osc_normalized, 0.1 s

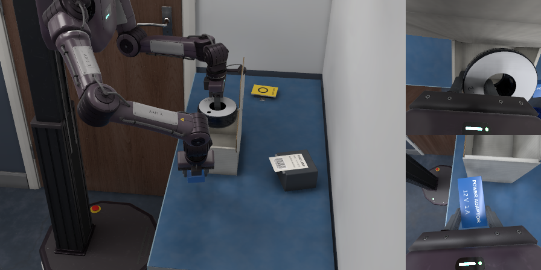R 440 -256 98, -8 43 -90, 98 18 0, 54. L 485 35 163, 6 1 -100, 0 -100 -1, 40. Base. Camera 641 -1725 1351, -10 80 -60, 99 12 0

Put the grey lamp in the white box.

[0.000, 0.000, 0.000, 0.000, 0.000, 0.000, 0.20, 0.001, -0.008, 0.001, 0.000, 0.000, 0.000, 0.46, 0.000, 0.000, 0.000]
